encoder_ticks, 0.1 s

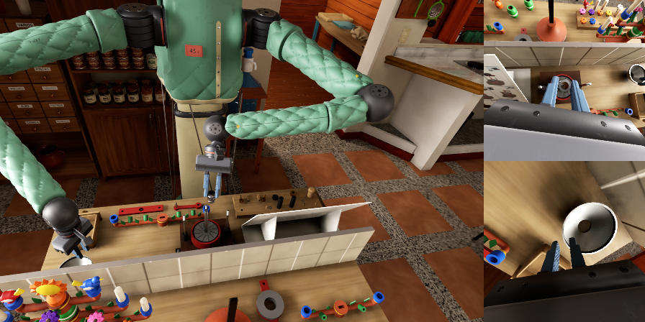R joints 82 66 -122 104 -105 53 -16, 634 -475 85, 0 1 -100, 86 -50 -1, 20. L joints 82 30 -105 128 37 -79 -88, 627 -39 304, 56 -15 -82, -26 -97 0, 24. Torso joints 887. Base. Camera 1236 -127 975, -73 21 -65, 21 97 9
2985,2799,663,3234,854,2653,1871,20,2985,2391,852,3501,2464,1154,1052,24,887,0,0,2048

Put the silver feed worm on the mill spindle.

2986,2796,662,3237,844,2657,1880,20,2985,2372,856,3486,2471,1153,1048,14,887,0,0,2048
